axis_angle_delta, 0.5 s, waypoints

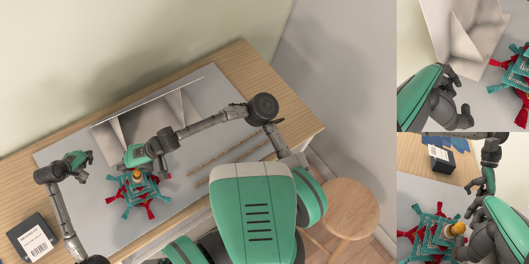R 444 161 1004, 0 -1 -100, 51 86 -1, 22, tips 17 21 106, 17 73 108, 6 44 74, -10 40 64, -22 39 59. L 566 285 922, -19 -18 -97, -71 70 1, 22, tips 16 -21 107, 17 -73 108, 7 -44 74, -10 -40 66, -22 -40 59. Base. Camera -45 374 2261, 35 -33 -88, -57 -82 8

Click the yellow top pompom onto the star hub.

right position: 0.2 -5.7 4.2; rotation: 0.43 0.58 -0.69 5.8; gripper: 2.3; thumb: 0.0 0.0 0.0; index: 0.0 0.0 0.0; middle: 0.0 0.0 0.1; ring: 0.0 0.0 0.1; little: 0.0 0.0 0.0
left position: 0.0 0.0 -0.1; thumb: 0.1 -0.1 -0.1; index: 0.0 0.0 0.0; middle: 0.0 0.0 -0.1; ring: 0.0 0.0 0.0; little: 0.0 0.0 0.0
base: 0.0 0.0 0.0
